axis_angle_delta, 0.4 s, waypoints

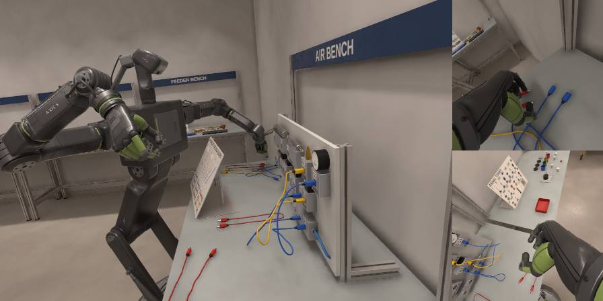R 407 -439 416, 45 53 -72, 45 -83 -34, 14, tips 17 26 106, 17 67 108, 7 43 75, -10 40 66, -21 39 60. L 331 625 69, 16 6 -99, 33 -94 -1, 16, tips 17 -25 106, 17 -68 107, 6 -44 75, -9 -40 66, -21 -39 60. Base. Camera 803 -917 554, -42 87 -25, 91 41 -11

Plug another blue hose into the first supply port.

right position: 0.1 0.0 -0.1; rotation: 0.43 0.84 0.32 0.1; gripper: 1.4; thumb: 0.0 0.0 0.0; index: 0.0 0.0 0.0; middle: 0.0 0.0 0.0; ring: 0.0 0.0 0.0; little: 0.0 0.0 0.0
left position: 2.1 1.8 -4.1; rotation: 0.04 0.52 0.86 13.6; thumb: 0.0 0.0 0.0; index: 0.0 0.0 0.0; middle: 0.0 0.0 0.0; ring: 0.0 0.0 0.0; little: 0.0 0.0 0.0
base: 0.0 0.0 0.0
